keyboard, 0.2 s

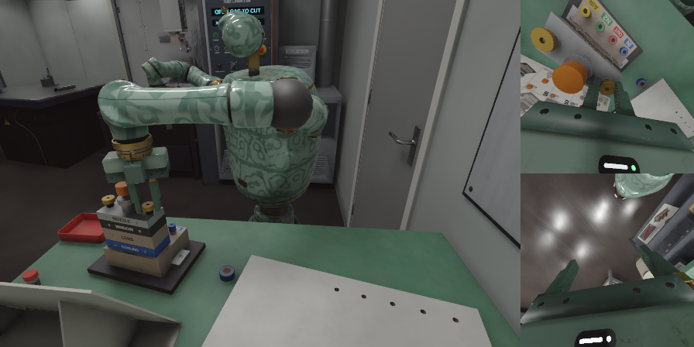R -409 311 1126, 0 100 0, 61 0 -79, 110. L -244 314 494, 0 100 1, 98 0 20, 25. Base. Camera 497, -1 44 90, 100 2 0

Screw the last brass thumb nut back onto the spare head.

L> f1 e3 x25
